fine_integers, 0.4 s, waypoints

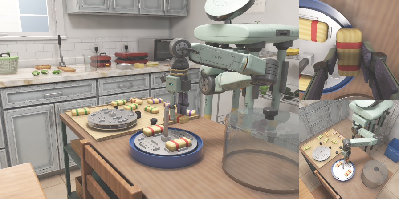R 626 208 107, 0 -1 -100, -99 -16 0, 39. Base. Camera 1238 951 417, -53 -81 -26, -84 55 0
62610,20790,10710,23907,-20311,63,3936,0,0,0

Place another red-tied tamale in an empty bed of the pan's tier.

64622,25832,9339,22236,-22233,-7,3467,3,1,0
